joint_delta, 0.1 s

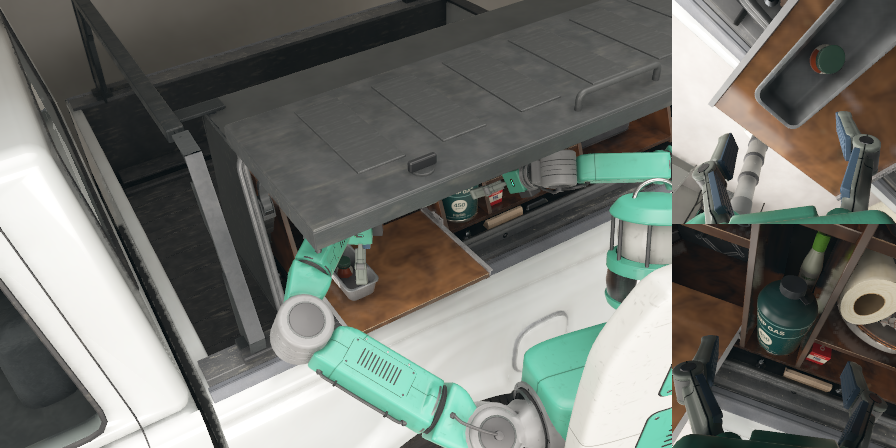R joints 113 20 90 95 65 65 63, 621 3 131, 76 31 -57, 38 -93 0, 116. L joints 131 51 71 92 -65 -103 -71, 491 367 98, 0 0 -100, 93 -36 0, 100. Torso joints 439. Base. Camera -637 643 1128, 77 -15 -62, -27 -96 -9

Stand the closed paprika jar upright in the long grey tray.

R500499500498503501498500 L500500500501503499501516 B500500500
